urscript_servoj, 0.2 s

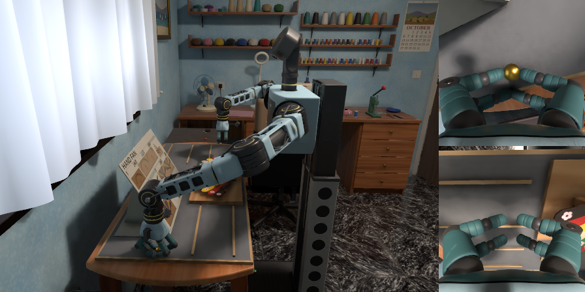R joints 91 94 -103 135 82 -82 -48, 325 -331 113, 0 0 -100, 0 100 0, 13, tips 19 -15 109, 19 14 109, -19 15 109, -19 -15 109. L joints 75 59 -99 63 93 -67 -16, 512 467 4, 0 0 -100, -94 34 0, 19, tips 19 17 108, 19 -18 108, -19 -6 108, -19 6 108. Torso joints 684. Base. Camera 290 1299 662, 3 -95 -32, -100 -3 1
servoj([1.5864, 1.6336, -1.7910, 2.3568, 1.4246, -1.4255, -0.8371]) # right
rq_move(226) # right
set_thumb([0.019, -0.015, 0.109]) # right
set_index([0.019, 0.014, 0.109]) # right
set_middle([-0.019, 0.015, 0.109]) # right
set_ring([-0.019, -0.015, 0.109]) # right
servoj([1.3154, 1.0322, -1.7314, 1.1005, 1.6230, -1.1695, -0.2775]) # left
rq_move(213) # left
set_thumb([0.019, 0.017, 0.108]) # left
set_index([0.019, -0.018, 0.108]) # left
set_middle([-0.019, -0.006, 0.108]) # left
set_ring([-0.019, 0.006, 0.108]) # left
set_torso([0.684])
set_base([0.000, 0.000, 0.0000])

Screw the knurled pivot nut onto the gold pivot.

rq_move(225) # right
set_thumb([0.019, -0.014, 0.109]) # right
set_index([0.019, 0.015, 0.109]) # right
set_ring([-0.019, -0.014, 0.109]) # right
servoj([1.3385, 1.0530, -1.7278, 1.1321, 1.6145, -1.1932, -0.2660]) # left
rq_move(246) # left
set_thumb([0.019, 0.016, 0.107]) # left
set_index([0.019, -0.014, 0.106]) # left
set_middle([-0.019, -0.004, 0.106]) # left
set_ring([-0.019, 0.003, 0.106]) # left
set_base([0.000, 0.000, 0.0002])
